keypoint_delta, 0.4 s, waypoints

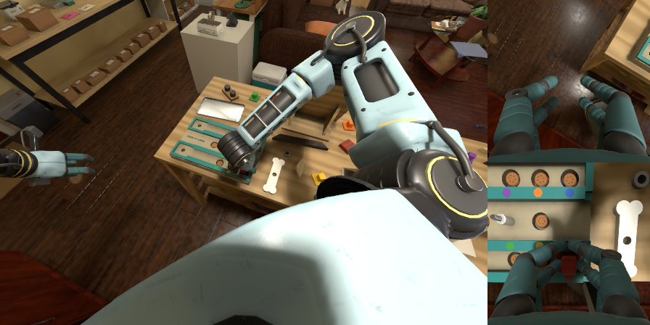R 5 541 293, 12 94 32, 94 0 -35, 0, tips 19 -10 128, 19 6 126, -19 18 131, -19 -18 131. L -494 438 226, -7 90 42, 99 0 17, 32, tips 19 24 131, 19 -23 131, -19 -24 131, -19 24 131. Base. Camera 603, 0 88 48, 100 0 0

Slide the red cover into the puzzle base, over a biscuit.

R500501500461500515539500486t500480503i500524505m500512500r500487500 L500500500504500501496500500t500500500i500500500m500499500r500501500 B500500500
